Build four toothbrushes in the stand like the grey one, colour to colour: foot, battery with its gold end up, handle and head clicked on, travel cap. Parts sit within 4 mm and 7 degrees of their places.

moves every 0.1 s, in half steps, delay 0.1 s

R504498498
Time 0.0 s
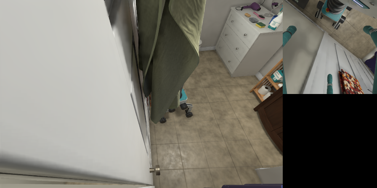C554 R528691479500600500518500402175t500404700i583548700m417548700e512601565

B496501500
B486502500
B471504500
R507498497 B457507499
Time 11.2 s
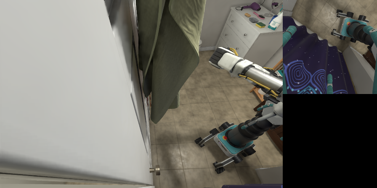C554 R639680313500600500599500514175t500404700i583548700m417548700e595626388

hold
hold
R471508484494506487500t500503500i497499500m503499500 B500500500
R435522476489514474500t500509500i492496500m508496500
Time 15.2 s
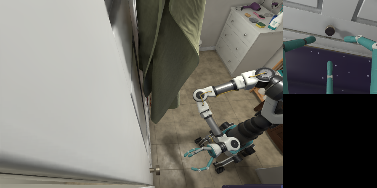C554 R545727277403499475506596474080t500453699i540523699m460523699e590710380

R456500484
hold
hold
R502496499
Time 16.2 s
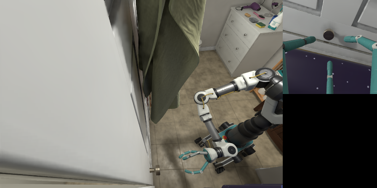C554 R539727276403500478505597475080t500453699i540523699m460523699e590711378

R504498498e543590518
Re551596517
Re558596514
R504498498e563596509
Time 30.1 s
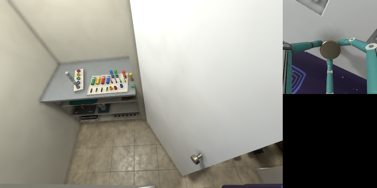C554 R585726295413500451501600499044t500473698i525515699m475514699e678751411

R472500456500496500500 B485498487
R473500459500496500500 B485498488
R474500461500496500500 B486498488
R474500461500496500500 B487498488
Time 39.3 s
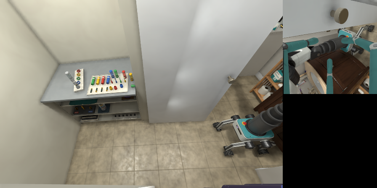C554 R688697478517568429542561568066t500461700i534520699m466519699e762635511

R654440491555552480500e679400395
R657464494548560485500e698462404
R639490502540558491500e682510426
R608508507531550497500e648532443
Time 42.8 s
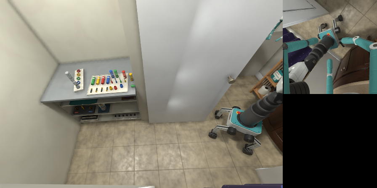C554 R777692515478592467597524504066t500461700i534520699m466519699e853618470

B500521475
B500532460
B501543448
B501550437
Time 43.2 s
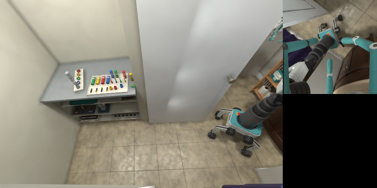C554 R782692505476592469597524496066t500461700i534520699m466519699e853618450

B501556429
B501559424
B502561422
B502560423
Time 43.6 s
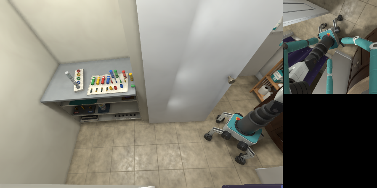C554 R790691478470592475594524476066t500461700i534520699m466519699e849618409

B502557426
B501552432
B501546441
B500538452
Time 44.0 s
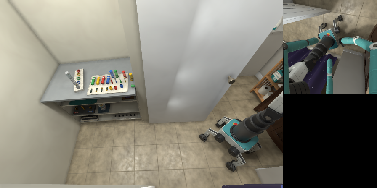C554 R793691455466592481588524459066t500461700i534520699m466519699e840618381

B500528464
B500516478
B500507491
B501508495
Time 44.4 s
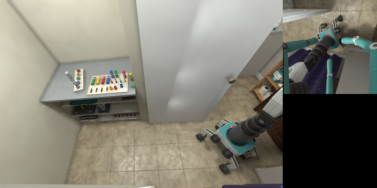C554 R792691440464592485583524449066t500461700i534520699m466519699e832619362

B503518492
B505532485
B507544479
B509554474
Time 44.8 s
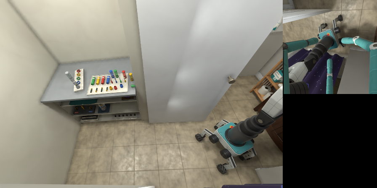C554 R790693437462592485581525446066t500461700i534520699m466519699e821618354

B510560471
B511564468
B511565467
B512565466
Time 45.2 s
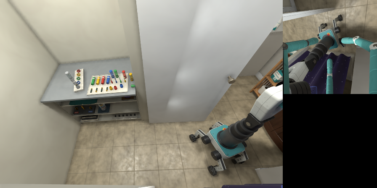C554 R768691423463592489576524440066t500461700i534520699m466519699e794618338

B511564467
B511561469
B510555472
B508546476
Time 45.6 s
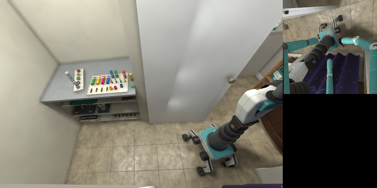C554 R749691411461592493570524433066t500461700i534520699m466519699e768618325

B506536482
B504525488
B502513493
B500507497
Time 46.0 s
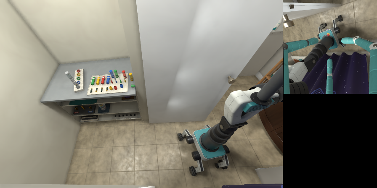C554 R738691406461592495567524430066t500461700i534520699m466519699e756619321

B501510498
B502521497
B503534494
B503546492
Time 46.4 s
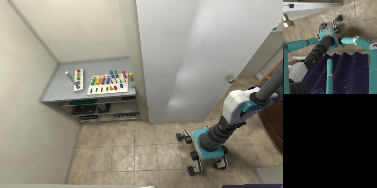C554 R737693406460591495566525429066t500461700i534520699m466519699e748618319

B504554490
B504560489
B505564488
B506567488
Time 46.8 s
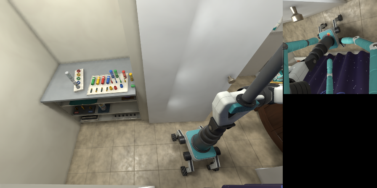C554 R712691400461592496564524427066t500461700i534520699m466519699e722618312

B506568487
B506568487
B506567487
B505564488
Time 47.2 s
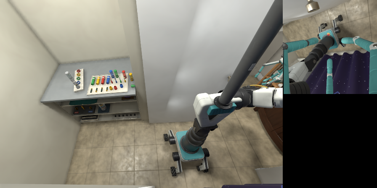C554 R689691396461592497562524425066t500461700i534520699m466519699e700618309

B505558489
B504551491
B503543492
B502533494
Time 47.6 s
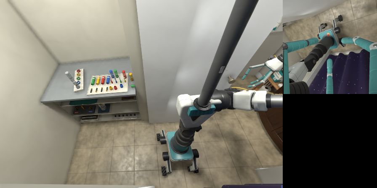C554 R666691392461592499559524423066t500461700i534520699m466519699e675618305

B502522496
B501511498
hold
hold
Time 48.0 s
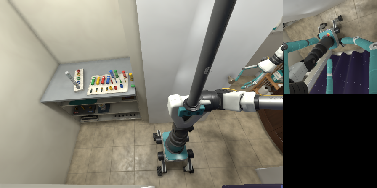C554 R656691391461592499558524422066t500461700i534520699m466519699e665619304

hold
hold
hold
hold
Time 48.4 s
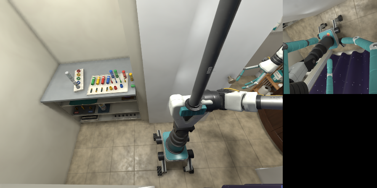C554 R658692391460592499558524422066t500461700i534520699m466519699e665619304

hold
hold
hold
hold
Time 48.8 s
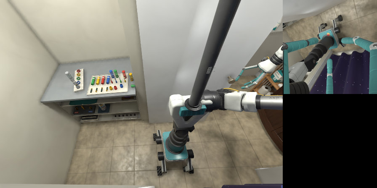C554 R657692391461592499558524422066t500461700i534520699m466519699e664618304

B500501500
B500505500
B501511500
B501518499
B502526499
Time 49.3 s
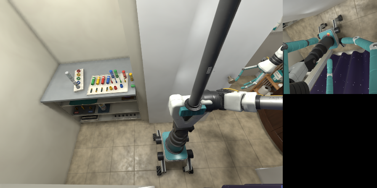C554 R655692391460592499558524422066t500461700i534520699m466519699e660618304

B502533499
B503540499
B503545499
B503551498
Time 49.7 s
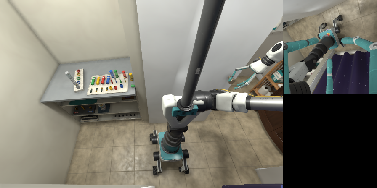C554 R640692391461592499558524422066t500461700i534520699m466519699e643618304

B503555498
B504560498
B504564498
B504569498
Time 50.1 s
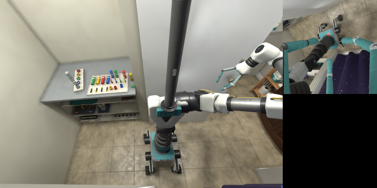C554 R617692391461592499557524422066t500461700i534520699m466519699e619618303

B505571498
B505573498
B505575498
B505576498
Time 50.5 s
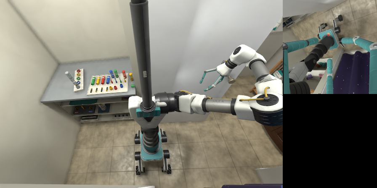C554 R587692391461592500557524421066t500461700i534520699m466519699e588618304

B505575497
B505574497
B505573498
B505572498
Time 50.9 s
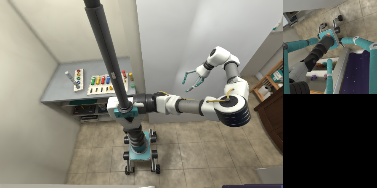C554 R559692391461592500556524421066t500461700i534520699m466519699e565618304

B504569498
B504566498
B504561498
B504557498
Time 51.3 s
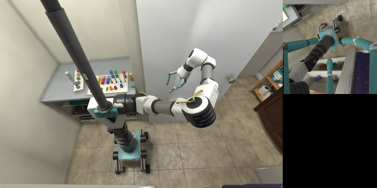C554 R527691392461592500556524421066t500461700i534520699m466519699e529618305

B503551498
B503546499
B502540499
B502534499
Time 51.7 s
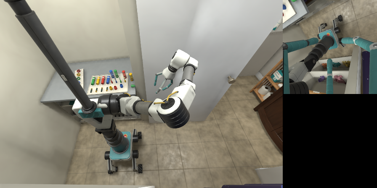C554 R507691392461592500556524420066t500461700i534520699m466519699e509619305

B502527499
B502520500
B501513500
hold
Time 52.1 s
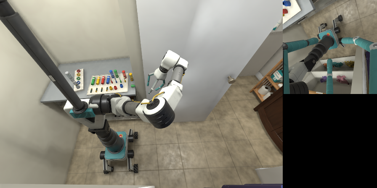C554 R496692393461592500555524420066t500461700i534520699m466519699e500619306

B500506500
B501513500
B502525499
B503537499
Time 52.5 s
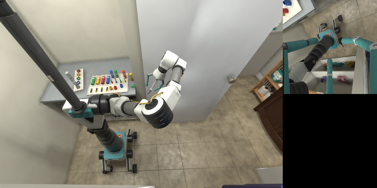C554 R495693393460592500555525420066t500461700i534520699m466519699e495618306

B503548500
B504556500
B505561500
B506565500
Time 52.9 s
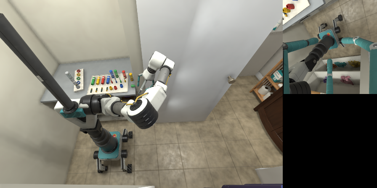C554 R475692394461592500555524420066t500461700i534520699m466519699e478618306

B506567500
B505568499
B505568499
B505566500
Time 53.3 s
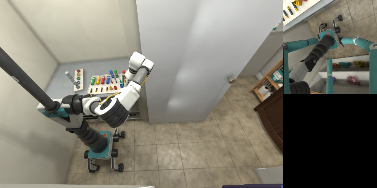C554 R443691396461592500555524420066t500461700i534520699m466519699e444618308

B505562500
B505555500
B504548499
B503539500
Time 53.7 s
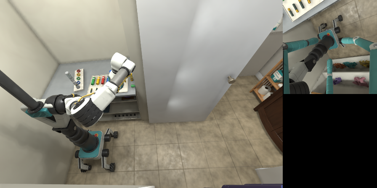C554 R420691397461592501555524420066t500461700i534520699m466519699e425618310

B502529500
B502517500
hold
hold
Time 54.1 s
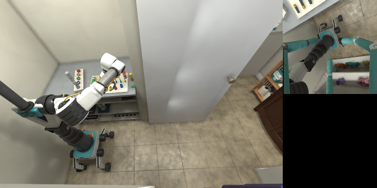C554 R407691398461592501555524420066t500461700i534520699m466519699e413619311

hold
hold
hold
hold
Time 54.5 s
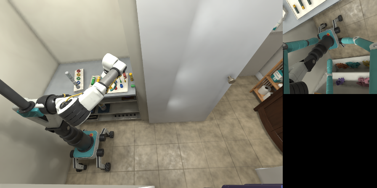C554 R410692398460592501555524420066t500461700i534520699m466519699e413619311

hold
hold
hold
hold
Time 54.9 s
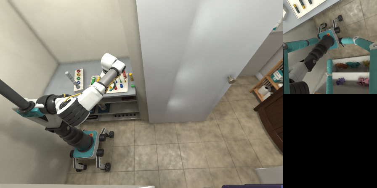C554 R408692398461592501555524420066t500461700i534520699m466519699e412618311

hold
R497490499e514510498
R497480497e525514493
R498466496e535510491
R498454496e537500490
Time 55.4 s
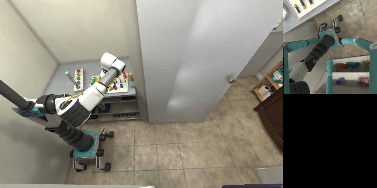C554 R408689398461592501555524420066t500461700i534520699m466519699e414620310

R499442498e536490493
R497432499e533484496
R497434499e530480498
R496442500e525474498
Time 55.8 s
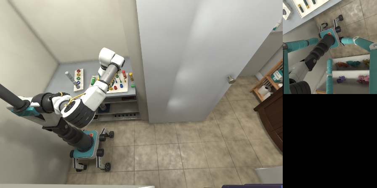C554 R408679398461592501555524420066t500461700i534520699m466519699e420617309

R496448500e524472500
R496448502e522468499
R498448501e520466500
R498444501e518466501
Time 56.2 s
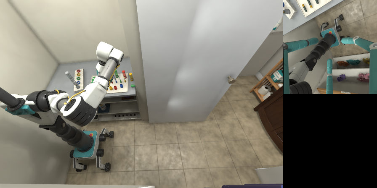C554 R408671398461592501555524420066t500461700i534520699m466519699e423611309

R497446499e516466502
R496448500e516468502
R496448502e516466502
R496446502e514464502
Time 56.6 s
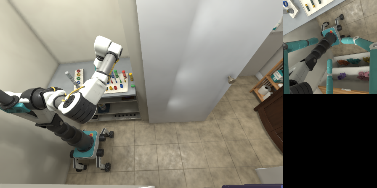C554 R408663398461592501555524420066t500461700i534520699m466519699e424607309

R498448501e514464502
R496446502e514464502
R496444502e512462503
R496446502e512462503
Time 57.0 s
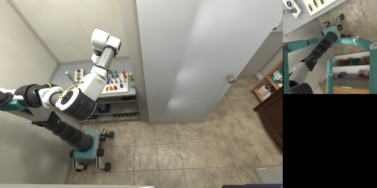C554 R408654398461592501555524420066t500461700i534520699m466519699e427599309

R498446501e512462503
R497446499e512462503
R498448501e512462503
R496458500e512468501
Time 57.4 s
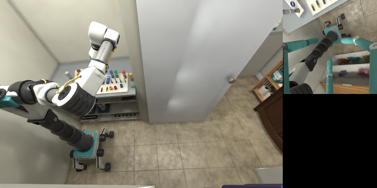C554 R408645398461592501555524420066t500461700i534520699m466519699e428592309

R496472502e510482502
Re508496503
hold
hold
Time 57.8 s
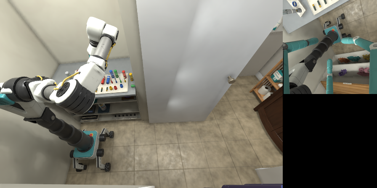C554 R408642398461592501555524420066t500461700i534520699m466519699e430589309

hold
hold
R486518517497510517500t500505500i496498500m504498500
R475540537494520536500t500510500i492495500m508496500
R463564560488532551500t500504499i495497499m505498499
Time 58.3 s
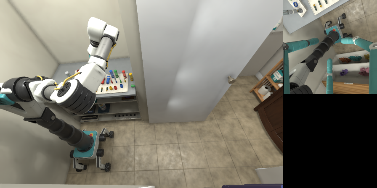C554 R406644400454589501550527418057t500466700i530518699m470517699e431591311

R461574574486540558500t500513497i483490496m517491496
R458580582483548560500t500503500i498499500m502499500
R459582586482552558500t500506499i493496499m506496499
R459584590480556555500t500497502i505503503m495502503
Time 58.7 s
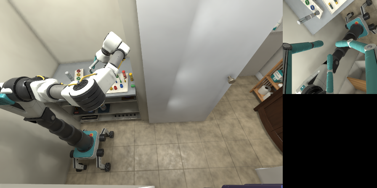C554 R398656414428569509518531406039t500473698i522513698m478513698e437598318

R462586593477558552500t500498501
R464588597475560546500i504502501
R466590600471562543500m499501500
R468590601469564540500
